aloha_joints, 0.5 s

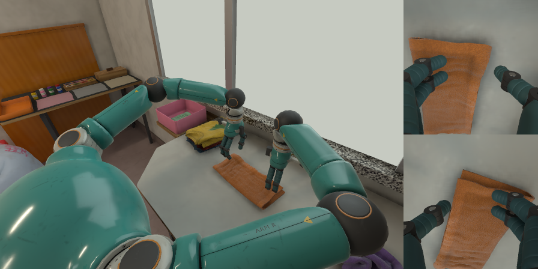R joints 124 63 -79 89 -80 88 36, 583 -165 55, 0 3 -100, -95 -30 0, 53, tips 0 -35 145, 12 35 147, -12 35 147. L joints 136 43 -94 75 -72 83 59, 596 40 62, 0 0 -100, 100 0 0, 61, tips 0 40 146, 12 -39 147, -12 -38 147. Torso joints 274. Base. Camera 105 -405 598, 50 66 -56, 77 -64 -8
[2.381, 0.755, -1.635, 1.309, -1.248, 1.448, 1.025, 0.49, 0.000, 0.040, 0.146, 0.012, -0.039, 0.147, -0.012, -0.038, 0.147, 2.156, 1.103, -1.382, 1.561, -1.398, 1.544, 0.636, 0.42, 0.000, -0.035, 0.145, 0.012, 0.035, 0.147, -0.012, 0.035, 0.147, 0.274, 0.000, 0.000, 0.000]

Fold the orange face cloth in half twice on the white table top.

[2.389, 0.850, -1.596, 1.382, -1.229, 1.424, 1.001, 0.44, 0.000, 0.037, 0.146, 0.012, -0.036, 0.147, -0.012, -0.036, 0.147, 2.157, 1.137, -1.376, 1.599, -1.382, 1.539, 0.339, 0.38, 0.000, -0.033, 0.145, 0.012, 0.031, 0.147, -0.012, 0.032, 0.147, 0.274, 0.000, 0.000, 0.000]
